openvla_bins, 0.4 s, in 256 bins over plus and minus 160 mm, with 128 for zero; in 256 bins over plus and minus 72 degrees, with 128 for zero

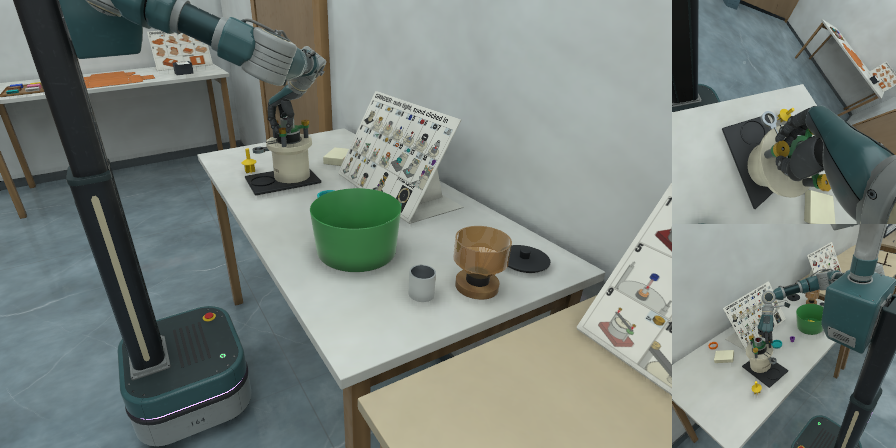R -164 -293 1376, 3 88 47, -85 -23 48, 17, tips 9 31 123, 24 62 125, 6 65 125, -10 43 56, -22 42 51. Base. Camera 1333, -4 -88 -48

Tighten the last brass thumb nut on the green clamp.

128 127 128 127 107 116 62 124 120 129 129 132 128 129 134 129 128 127 128 128 128 128 128 128 128
